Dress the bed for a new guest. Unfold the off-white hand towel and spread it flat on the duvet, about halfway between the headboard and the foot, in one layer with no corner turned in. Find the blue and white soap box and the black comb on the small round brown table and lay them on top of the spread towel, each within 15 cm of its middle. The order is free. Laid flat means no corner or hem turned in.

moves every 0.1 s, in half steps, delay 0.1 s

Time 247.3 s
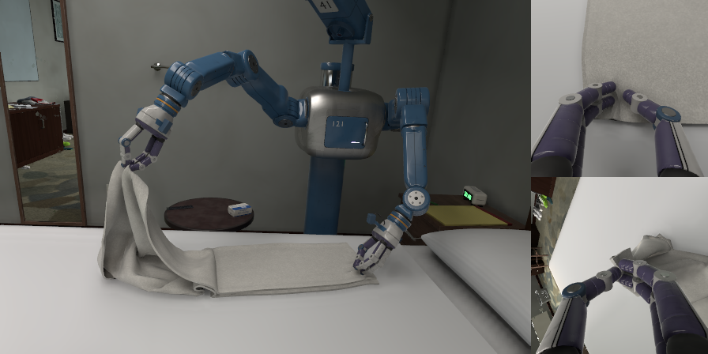C516 R422554451450581469547555569000t500494643i512507645m488507645e480495548 L571624469438576482485512598009t500513645i512487646m488486647e613514533

L497478506t500515500i500485501m500486500
L498474504t500521500i500480500m500480500
L498474502i500483500
L498482500
L498494496498500500500t500504500
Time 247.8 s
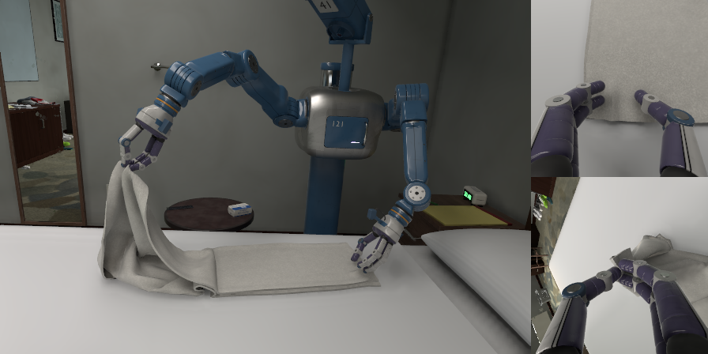C516 R422554451450581469547555569000t500494643i512507645m488507645e480495548 L571620469438576482485512598046t500532646i512469647m488469647e613511534

L501500494
L501500494
L500498498
L498498500
L498498502
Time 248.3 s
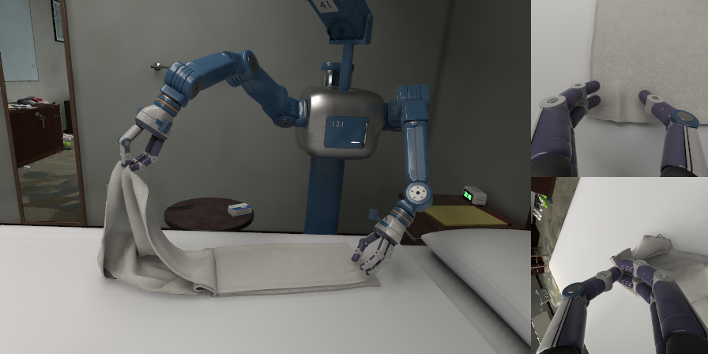C516 R422554451450581469547555569000t500494643i512507645m488507645e480495548 L571620466438576481485512598053t500536646i512465647m488465647e613513533

hold
L499496506
hold
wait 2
L499500510508500503500
L498504514516500504500
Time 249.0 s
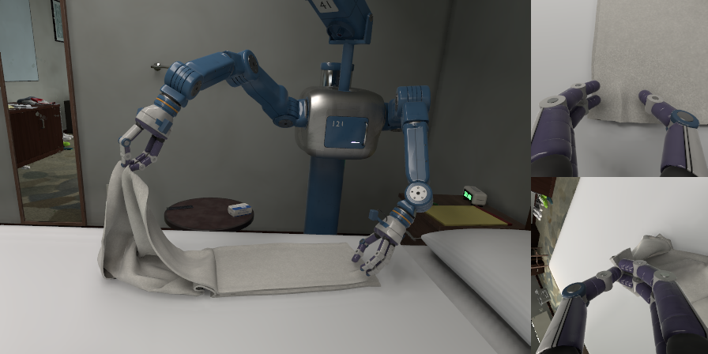C516 R422554451450581469547555569000t500494643i512507645m488507645e480495548 L571620465438576481485512598054t500536646i512465647m488465647e614513533

L499510512514502504500
L499512510
L497508512
L496500516
L495496522
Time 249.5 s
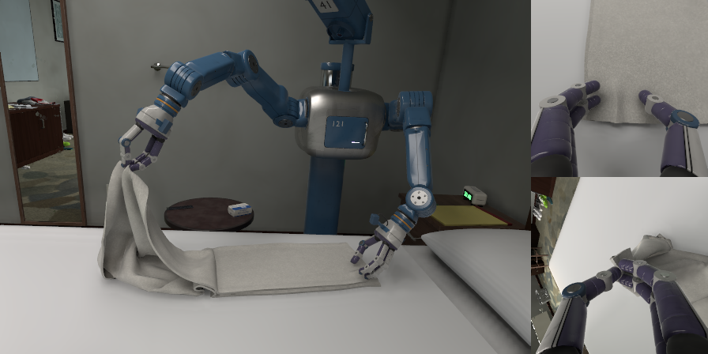C516 R422554451450581469547555569000t500494643i512507645m488507645e480495548 L571623467437576487485504599054t500536646i512465647m488465647e615517532

L495496526
L494498530
L494496534
L494496534500500500500
L494498532
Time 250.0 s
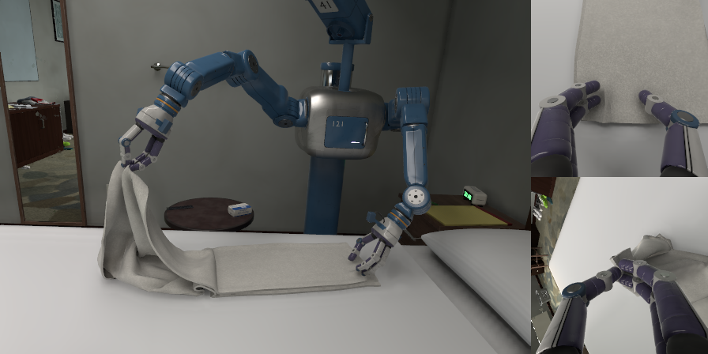C516 R422554451450581469547555569000t500494643i512507645m488507645e480495548 L570623472437576487485504599054t500536646i512465647m488465647e613513533

L495498522
hold
hold
hold
L497498506494500499500t500494500i500505500m500505500
L497500506488500499500
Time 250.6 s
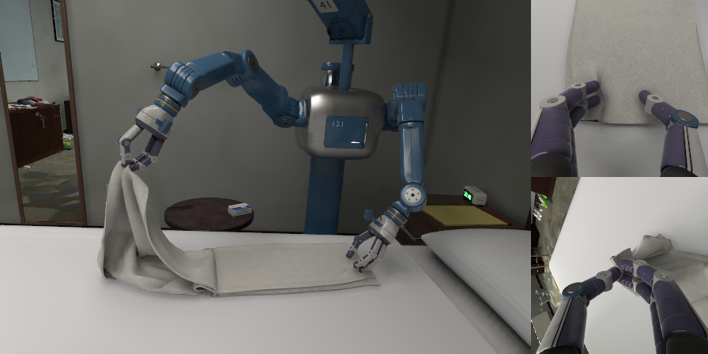C516 R422554451450581469547555569000t500494643i512507645m488507645e480495548 L569623475437577487485504599054t500536646i512465647m488465647e611512534

L498502504486500498500t500494500i500506500m500506500
L498502504488500499500t500494500i500506500m500506500
L500500502492500499500t500494500i500506500m500506500
L500498502t500494500i500506500m500506500
Lt500494499i500506499m500506499
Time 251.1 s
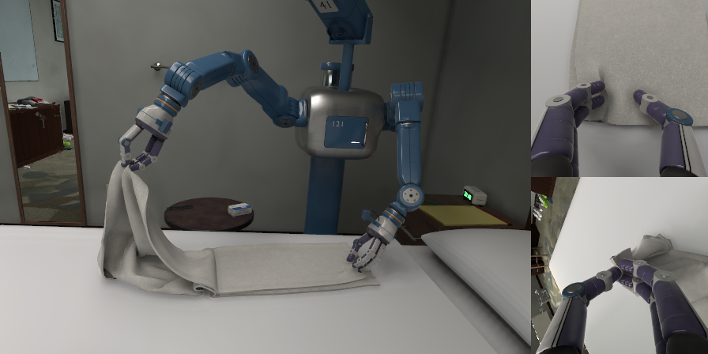C516 R422554451450581469547555569000t500494643i512507645m488507645e480495548 L569624474438576480485514598038t500527646i512473647m488472647e609511535

L498500504t500494499i500506499m500507499
Lt500494500i500506500
L499500506t500495500m500506500
Lt500495500i500504500m500505500
L499500508t500495500i500505500m500506500
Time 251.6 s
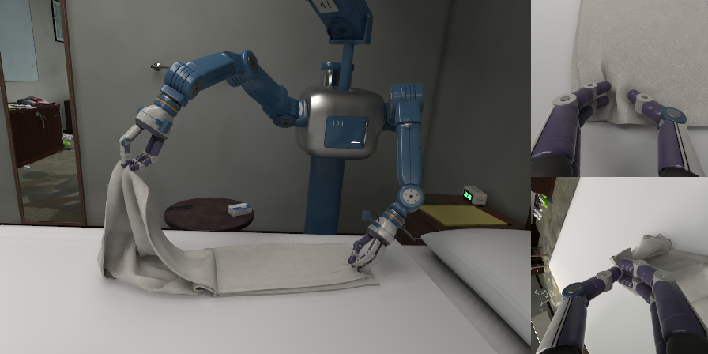C516 R422554451450581469547555569000t500494643i512507645m488507645e480495548 L569624473438576480485514598022t500519646i512481647m488478647e610512535

Lt500495500i500505500m500506500
Lt500495500i500505500m500507499
Lt500494500i500505500m500507499
Lt500494500i500505500m500508499
Lt500494500i500505500
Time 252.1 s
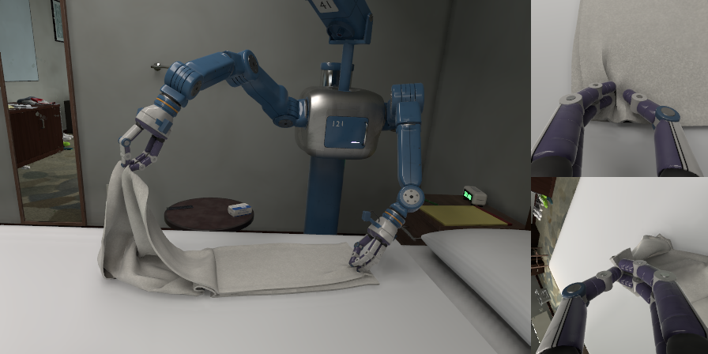C516 R422554451450581469547555569000t500494643i512507645m488507645e480495548 L569624474438576480485514598010t500513646i512488647m488483648e610512535

Lt500493499i500505500m500508499
Lt500493499i500506500m500508499
Lt500493499i500506500m500504499
L497498506t500498499i500506499m500503498
Lt500492496i500505497m500510496
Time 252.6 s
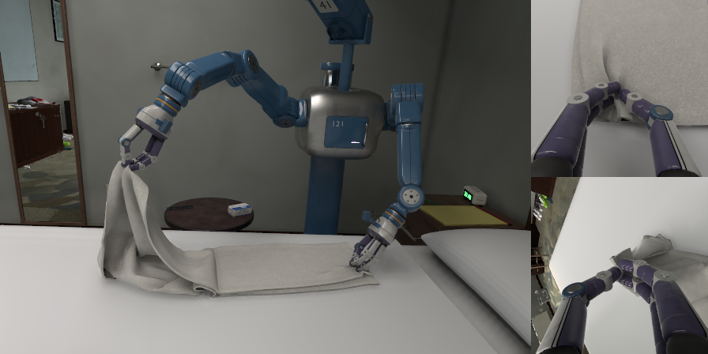C516 R422554451450581469547555569000t500494643i512507645m488507645e480495548 L569624474438576480485514598000t500507647i512495647m488485649e610512535

Lt500483491i500511494m500518493
Lt500476486i500516491m500524490
Lt500476485i500516491m500524489
hold
L499496508
L499490508
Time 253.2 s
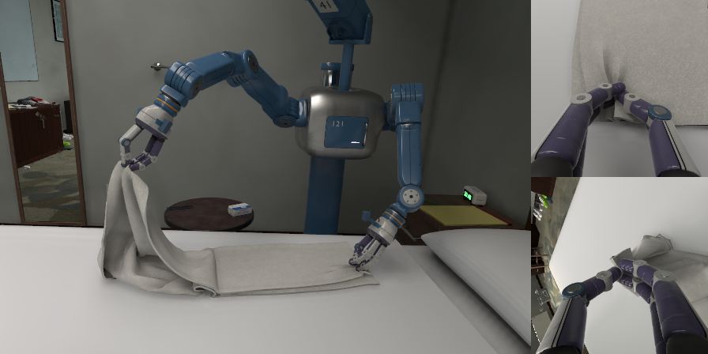C516 R422554451450581469547555569000t500494643i512507645m488507645e480495548 L569624473438576480485514598000t500503645i512500645m488488647e610512535

L499480506
L502466504
L505452505
L510440503
L514432500
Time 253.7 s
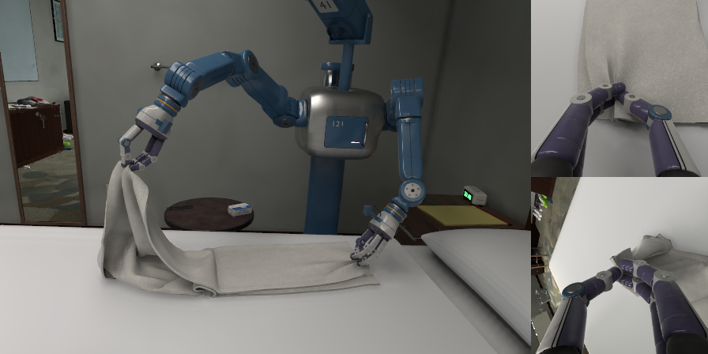C516 R422554451450581469547555569000t500494643i512507645m488507645e480495548 L570618473438576480485514598000t500503645i512500645m488488647e609507537

L518432498
L516442498
L510466501
L502486504
hold
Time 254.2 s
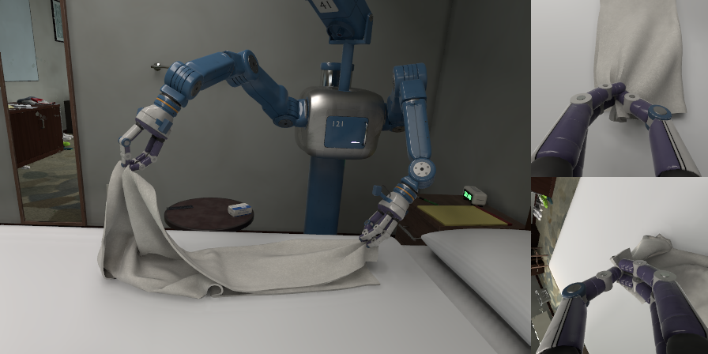C516 R422554451450581469547555569000t500494643i512507645m488507645e480495548 L574605472438576479485514598000t500503645i512500645m488488647e611497540

hold
hold
hold
hold
L497498508
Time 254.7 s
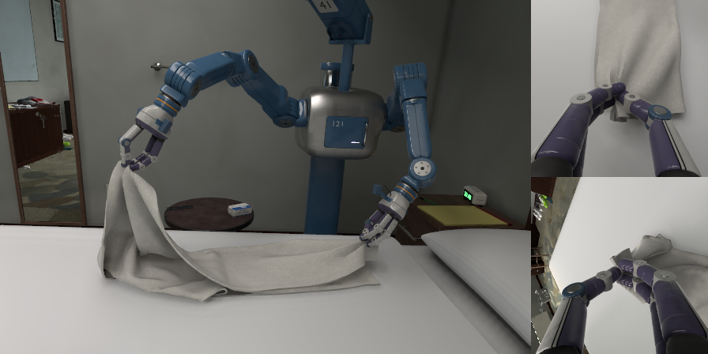C516 R422554451450581469547555569000t500494643i512507645m488507645e480495548 L574604472438576480485514598000t500503645i512500645m488488647e611497540

hold
hold
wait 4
R498488514498500504500 L506480503
R496476516497502506500 L512460499
R492462519495502507500 L522434499502502498500
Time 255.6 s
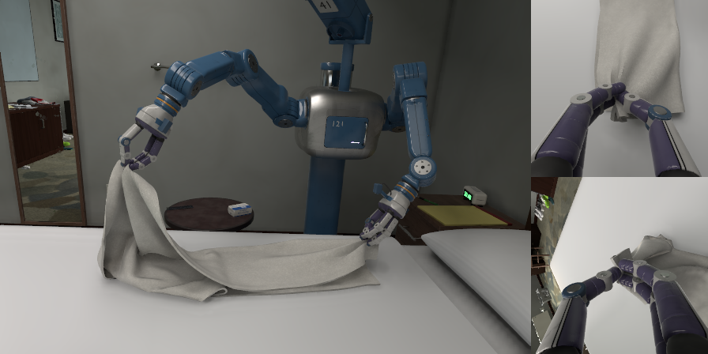C516 R422552451449580469546556569000t500494643i512507645m488507645e480495548 L574602471438576480485514598000t500503645i512500645m488488647e611497541

R489454521495502509500 L528420499
R487450521493502511500 L532412500504502496500
R488448519493502511500 L534412500504502496500
R488448519492500513500 L534410500503502494500
R490448519493500511500 L534410502503500494500
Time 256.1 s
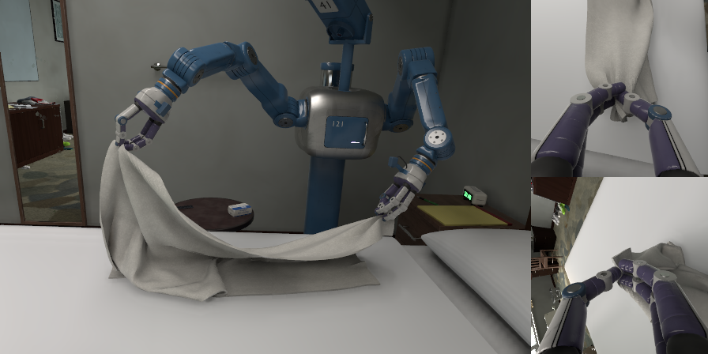C516 R418541453442574465542563565000t500494643i512507645m488507645e479489553 L582582470440578482487512598000t500503645i512500645m488488647e617485546

R490446519493500511500 L532408502501500494500
R490446519493500511500 L532410502501500494500
R490448517493500511500 L530412500501498494500
R490450517493500509500 L529410497498498496500
R490448517495502509500 L525408497496500496500
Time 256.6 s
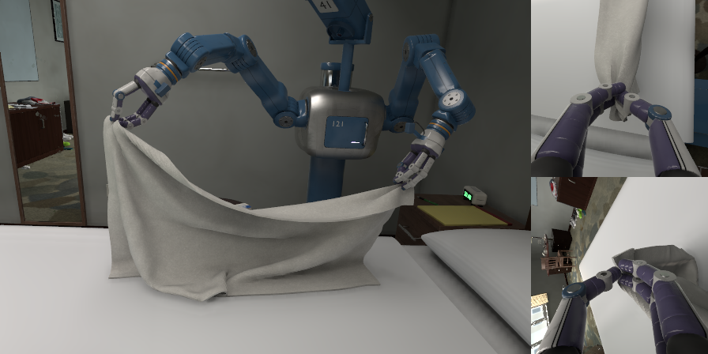C516 R416527455436566460534571561000t500494643i512507645m488507645e478484559 L591560469444581482486512598000t500503645i512500645m488488647e623475555

R492448517495502509500 L523408497496500496500
R492448517493500509500 L523408495496498498500
R492450517493500509500 L521410496494498497500
R490448519495500509500 L520406498494498497500
R492446519495500507500 L520404498492498497500
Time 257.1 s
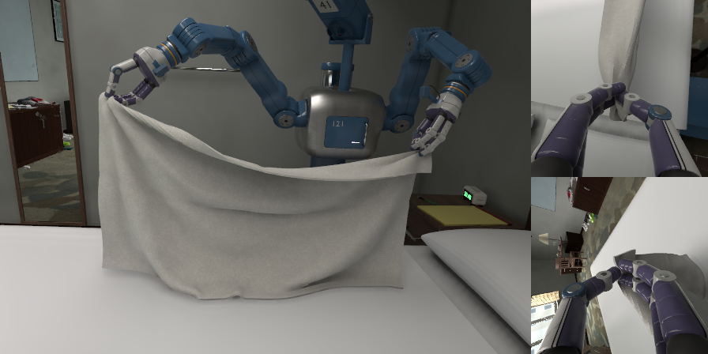C516 R413514457431558457529577558000t500494643i512507645m488507645e478480563 L597537467447582478485517598000t500503645i512500645m488488647e627468562

R491448521495502507500 L520408500492498499500
R491448521495502507500 L520408502492498499500
R491448521495502507500 L520406504492498497500
R493452521497500508500 L519412508492498497500
R494460519497500506500 L517424508492498499500
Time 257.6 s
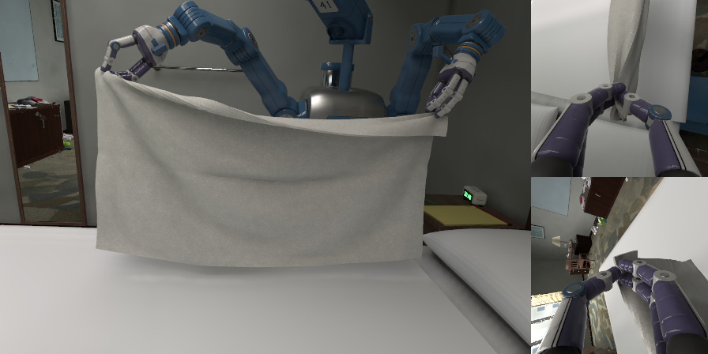C516 R411501460427552455524580555000t500494643i512507645m488507645e479478566 L602513466449582472484523596000t500503645i512500645m488488647e631464567

R496470518498502504500 L513448510
L507470507
R499496510
hold
hold
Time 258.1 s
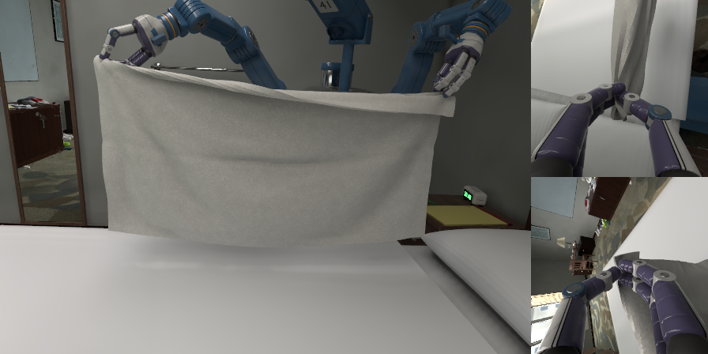C516 R410496461426550455522581554000t500494643i512507645m488507645e479476568 L604504466449581470483525595000t500503645i512500645m488488647e632463570

hold
hold
hold
hold
hold
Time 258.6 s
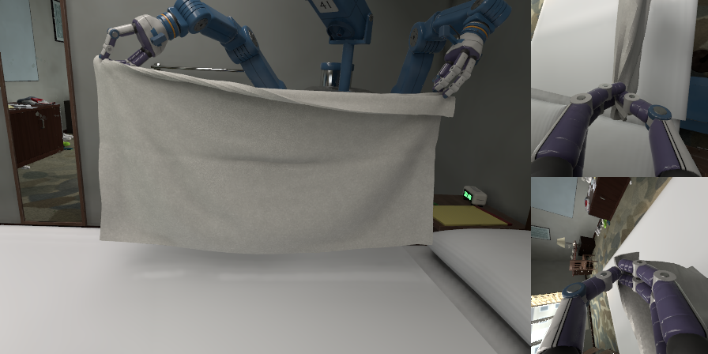C516 R410496461426550455522581554000t500494643i512507645m488507645e479476568 L604504466449581470483525595000t500503645i512500645m488488647e632463569

hold
hold
hold
hold
hold
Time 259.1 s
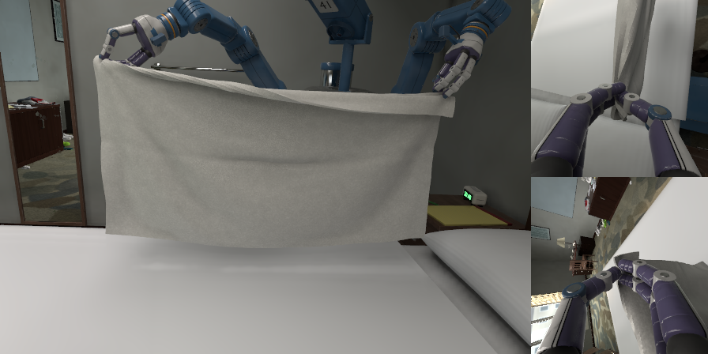C516 R410496461426550455522581554000t500494643i512507645m488507645e479476568 L604504466449581470483525595000t500503645i512500645m488488647e632463569

hold
hold
hold
hold
hold
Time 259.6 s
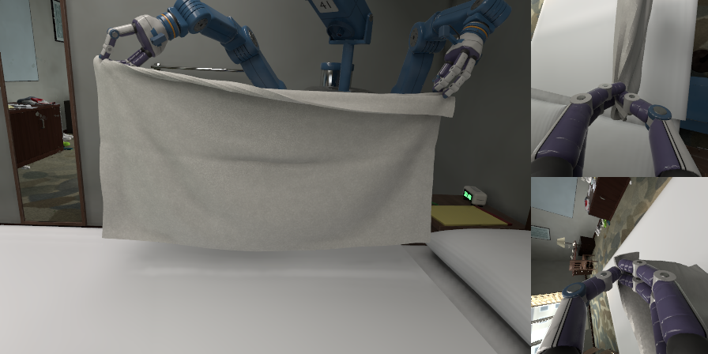C516 R410496461426550455522581554000t500494643i512507645m488507645e479476568 L604504466449581470483525595000t500503645i512500645m488488647e632463569

hold
hold
hold
hold
hold
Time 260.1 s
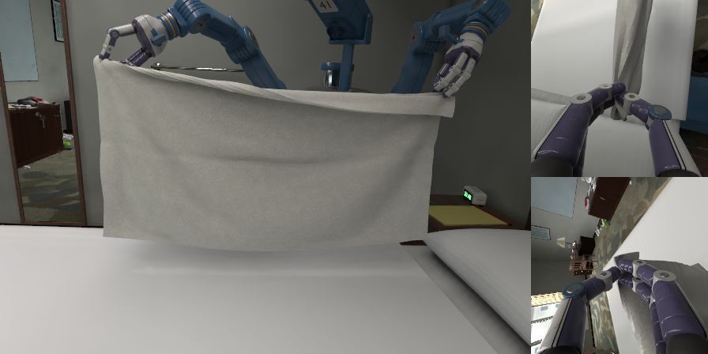C516 R410496461426550455522581554000t500494643i512507645m488507645e479476568 L604504466449581470483525595000t500503645i512500645m488488647e632463569

hold
hold
hold
hold
hold
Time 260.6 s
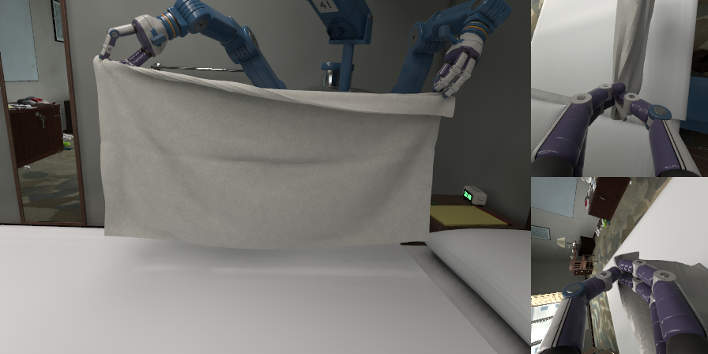C516 R410496461426550455522581554000t500494643i512507645m488507645e479476568 L604504466449581470483525595000t500503645i512500645m488488647e632463569

hold
hold
hold
hold
hold
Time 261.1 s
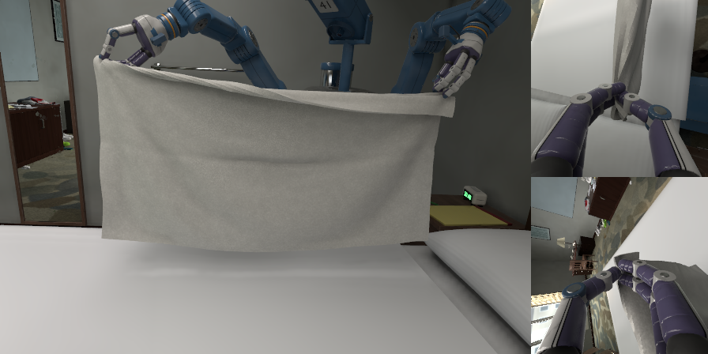C516 R410496461426550455522581554000t500494643i512507645m488507645e479476568 L604504466449581470483525595000t500503645i512500645m488488647e632463569

hold
hold
hold
hold
hold
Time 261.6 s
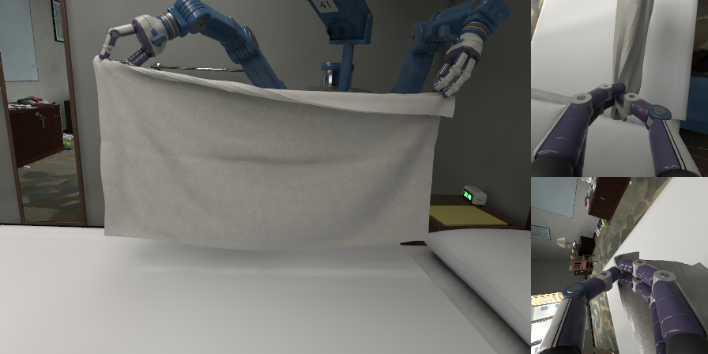C516 R410496461426550455522581554000t500494643i512507645m488507645e479476568 L604504466449581470483525595000t500503645i512500645m488488647e632463569

hold
hold
hold
hold
hold
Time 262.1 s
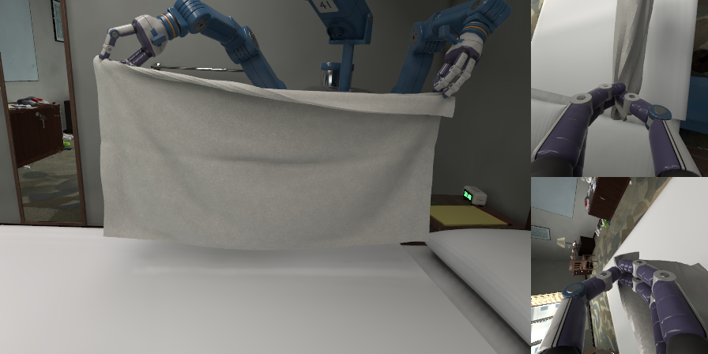C516 R410496461426550455522581554000t500494643i512507645m488507645e479476568 L604504466449581470483525595000t500503645i512500645m488488647e632463569

hold
hold
hold
hold
hold
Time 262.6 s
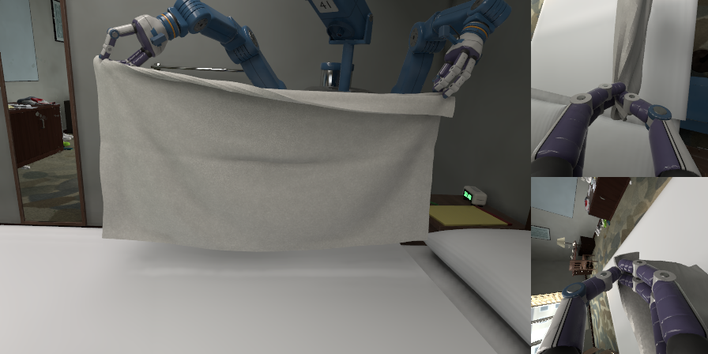C516 R410496461426550455522581554000t500494643i512507645m488507645e479476568 L604504466449581470483525595000t500503645i512500645m488488647e632463569

hold
hold
hold
hold
hold
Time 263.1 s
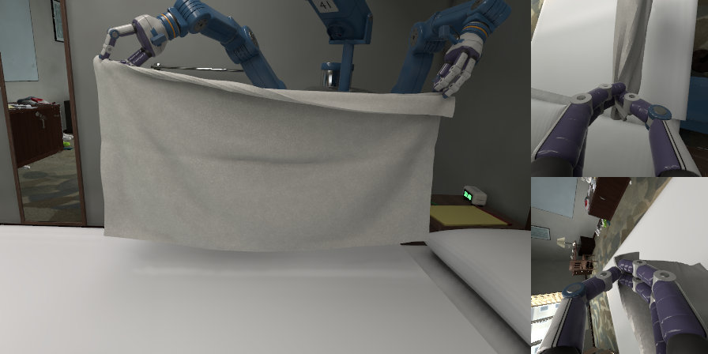C516 R410496461426550455522581554000t500494643i512507645m488507645e479476568 L604504466449581470483525595000t500503645i512500645m488488647e632463569

hold
hold
hold
hold
hold
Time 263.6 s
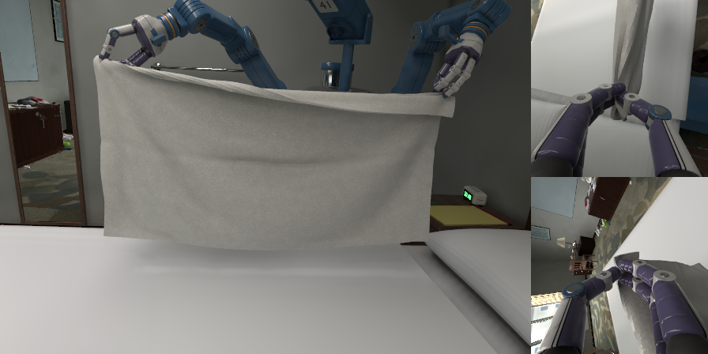C516 R410496461426550455522581554000t500494643i512507645m488507645e479476568 L604504466449581470483525595000t500503645i512500645m488488647e632463569

hold
hold
hold
hold
hold
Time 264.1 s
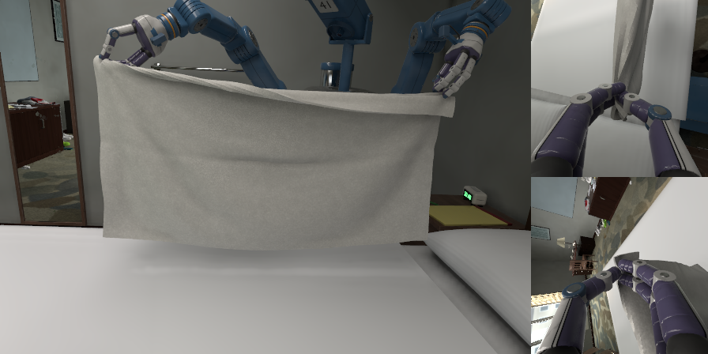C516 R410496461426550455522581554000t500494643i512507645m488507645e479476568 L604504466449581470483525595000t500503645i512500645m488488647e632463569

hold
hold
hold
hold
hold
hold
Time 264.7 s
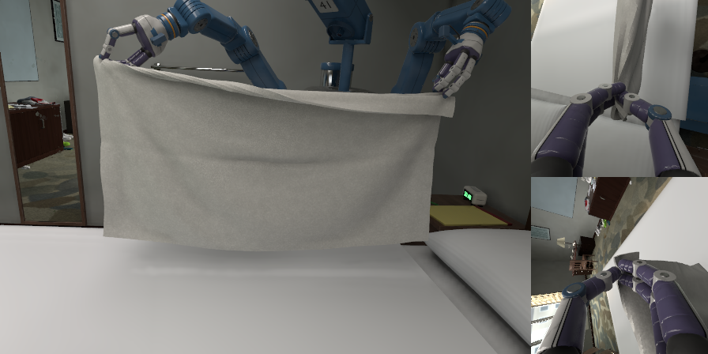C516 R410496461426550455522581554000t500494643i512507645m488507645e479476568 L604504466449581470483525595000t500503645i512500645m488488647e632463569

hold
R499490546505500493500 L499488544505500495500
R496478584510500485500 L499478580509500489500
R494464604510500481500 L496464598514502488500
R494464588504500484500 L497460580511502489500
R499480524488492486500 L500476514497498490500
